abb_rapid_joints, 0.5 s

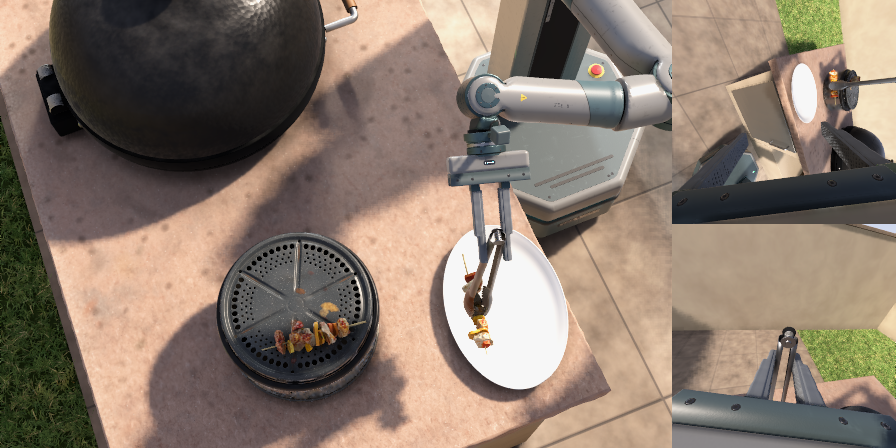R joints 96 -12 75 121 143 98 -82, 637 -571 491, 87 -26 -42, -28 -96 0, 27. L joints 88 23 -83 70 -56 71 -151, 699 -19 312, -15 -69 -71, -15 -69 71, 128. Torso joints 864. Camera 1067 -931 2080, -34 8 -94, 36 93 -5
T_ROB_R: MoveAbsJ [95.9,-11.6,75.2,120.5,143.4,98.4,-82.3], vmax, fine, tool0;
T_ROB_R: g_MoveTo 27.5;
T_ROB_L: MoveAbsJ [88.0,23.5,-82.7,70.2,-55.9,70.5,-150.5], vmax, fine, tool0;
T_ROB_L: g_MoveTo 128.0;
Set_torso [864.2];

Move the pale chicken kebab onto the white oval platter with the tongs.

T_ROB_R: MoveAbsJ [99.1,-8.2,92.0,116.5,144.8,106.3,-103.5], vmax, fine, tool0;
T_ROB_R: g_MoveTo 17.9;
T_ROB_L: MoveAbsJ [87.9,23.5,-82.7,70.3,-55.9,70.5,-150.6], vmax, fine, tool0;
